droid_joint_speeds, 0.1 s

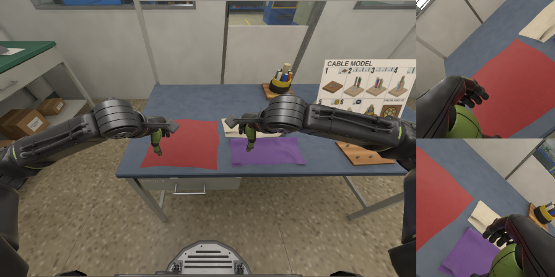R joints 83 47 -79 127 54 -87 73, 446 -126 931, 1 0 -100, 99 10 1, 61, tips 15 9 124, 21 85 125, 4 85 125, -13 86 122, -28 88 110. L joints 68 49 -62 131 51 -93 65, 432 155 928, 1 0 -100, -99 10 -1, 62, tips 15 -8 125, 21 -85 125, 4 -85 125, -13 -86 122, -28 -88 109. Torso joints 352. Base. Head 0 48. Camera 100 2 1319, 67 0 -74, 0 -100 0

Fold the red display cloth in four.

[-0.01, 0.00, 0.00, -0.02, 0.00, 0.02, -0.02, 0.36, 0.000, 0.000, 0.000, 0.000, 0.000, 0.000, 0.000, 0.000, 0.000, 0.000, 0.000, 0.000, 0.000, 0.000, 0.000, 0.00, -0.01, -0.01, -0.03, 0.00, 0.01, -0.01, 0.35, 0.000, 0.000, 0.000, 0.000, 0.000, 0.000, 0.000, 0.000, 0.000, 0.000, 0.000, 0.000, 0.000, 0.000, 0.000, 0.000, -0.193, 0.158, -0.01, 0.00, 0.00]
